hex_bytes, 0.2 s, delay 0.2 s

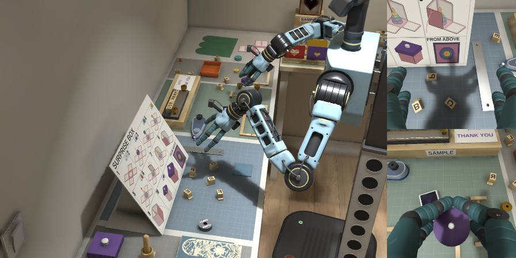R 215 1061 1917, -62 77 13, 21 0 98, 0, tips 19 -4 130, 19 9 130, -19 32 131, -19 -32 131. L 45 1057 1486, -62 77 15, 23 -1 97, 112, tips 19 66 131, 19 -66 131, -19 -66 131, -19 66 131. Base. Camera 1208, 0 57 82, 100 0 0

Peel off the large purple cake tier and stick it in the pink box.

7FF80A8048067FF805FFF80080080080080080080080080080080080080380A8018008008000008008008008008008008008008008008008008F152A725
